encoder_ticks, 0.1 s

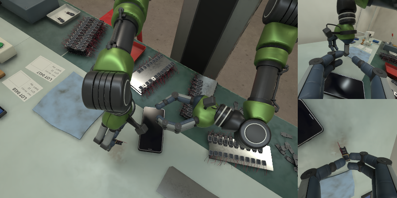R joints -27 11 79 7 -109 26, 493 -18 67, 34 -1 -94, 94 5 34, 4, tips 0 -12 129, 12 12 131, -12 6 130. L joints 16 -17 83 80 -107 -15, 370 61 136, 58 -80 -14, -80 -59 12, 21, tips 0 19 145, 12 -18 147, -12 -19 147. Torso joints 708. Camera 637 151 621, -49 -25 -84, -56 82 9
1738,2175,2946,2133,810,2344,4,0,-12,129,12,12,131,-12,6,130,2229,1854,2998,2959,826,1875,21,0,19,145,12,-18,147,-12,-19,147,708

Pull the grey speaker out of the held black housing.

1750,2171,2958,2163,814,2394,0,0,-10,128,12,8,129,-12,6,130,2229,1854,2998,2959,826,1875,21,0,19,145,12,-18,147,-12,-18,146,708
